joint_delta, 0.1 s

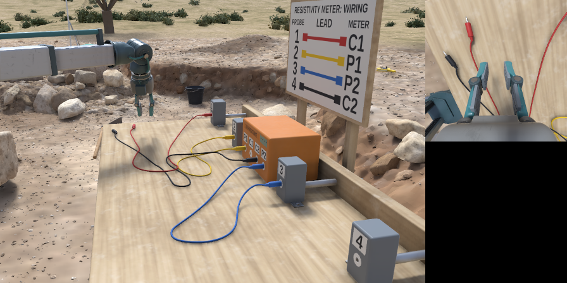R joints -29 91 163 163 15 -78 -49, 757 454 86, 8 33 -94, 97 -24 0, 28. Torso joints 595. Base. Camera 654 -941 411, 23 92 -30, 97 -24 0

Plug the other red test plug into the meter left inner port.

R464491507507512494442500 B500500500
